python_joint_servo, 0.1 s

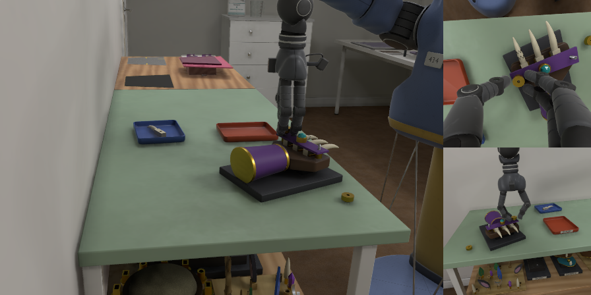R joints 117 23 -107 106 -78 22 109, 717 -26 923, -1 0 -100, 46 89 0, 25, tips 0 -24 177, 15 23 178, -15 23 178. Torso joints 512. Camera 1366 749 1225, -49 -80 -34, -86 51 3
arm.servo_j([2.037, 0.397, -1.859, 1.843, -1.363, 0.386, 1.900])
arm.gripper.move(0.025)
arm.move_thumb(0.000, -0.024, 0.177)
arm.move_index(0.015, 0.023, 0.178)
arm.move_middle(-0.015, 0.023, 0.178)
torso.move(0.512)

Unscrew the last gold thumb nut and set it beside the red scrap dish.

arm.servo_j([2.049, 0.392, -1.876, 1.847, -1.349, 0.389, 2.299])
arm.move_middle(-0.015, 0.022, 0.178)
